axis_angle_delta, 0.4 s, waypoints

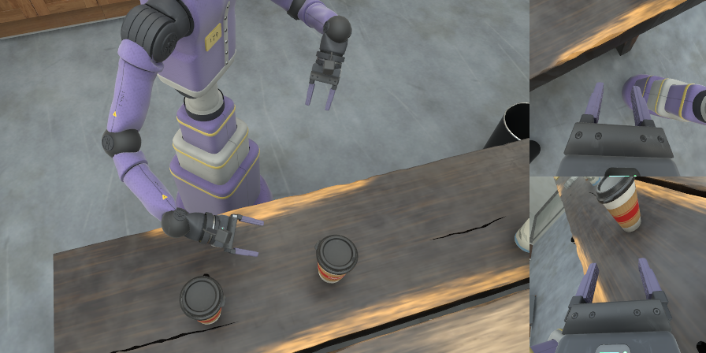R 378 -336 875, 82 43 -38, 30 -89 -35, 59. L 350 33 946, 11 -63 -77, -99 -17 1, 40. Camera 590 -650 1746, -27 45 -85, 87 49 -1

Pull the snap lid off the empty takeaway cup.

right position: -3.8 -5.2 -2.2; rotation: -0.35 -0.07 -0.93 28.6; gripper: 6.4
left position: 0.0 0.0 0.0; rotation: 0.82 -0.14 0.55 0.1
